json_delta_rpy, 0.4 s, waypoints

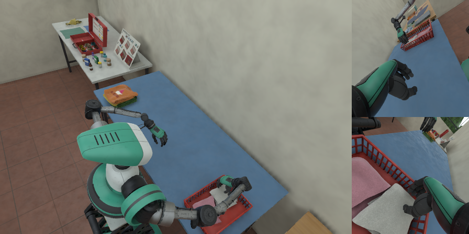R 576 -242 70, 0 -1 -100, -12 99 -1, 35, tips 15 22 124, 21 72 125, 4 71 125, -12 72 121, -27 74 109. L 391 233 142, 7 -15 -99, -41 89 -17, 28, tips 15 -25 124, 21 -69 125, 4 -69 125, -13 -69 122, -27 -71 110. Base. Camera -149 -605 1395, 44 56 -70, 83 -56 7

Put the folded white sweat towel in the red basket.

{"right": {"position": {"x": -36.9, "y": -45.7, "z": 62.3}, "rotation": {"roll": 0.2, "pitch": 0.0, "yaw": -27.4}, "thumb": {"thumb_x": -0.2, "thumb_y": -0.4, "thumb_z": -0.2}, "index": {"index_x": 0.1, "index_y": 0.1, "index_z": 0.0}, "middle": {"middle_x": 0.3, "middle_y": 0.7, "middle_z": -0.1}, "ring": {"ring_x": 0.0, "ring_y": 0.1, "ring_z": 0.0}, "little": {"little_x": 0.3, "little_y": -0.1, "little_z": 0.0}}, "left": {"position": {"x": 0.0, "y": 0.2, "z": -0.5}, "thumb": {"thumb_x": -0.1, "thumb_y": -0.1, "thumb_z": 0.0}, "index": {"index_x": 0.0, "index_y": -0.2, "index_z": -0.2}, "middle": {"middle_x": 0.0, "middle_y": 0.1, "middle_z": 0.0}, "ring": {"ring_x": 0.7, "ring_y": -0.2, "ring_z": -0.2}, "little": {"little_x": -0.3, "little_y": 0.6, "little_z": -0.3}}, "base": {"forward": 0.0, "left": -0.1, "turn_left": 0.0}}
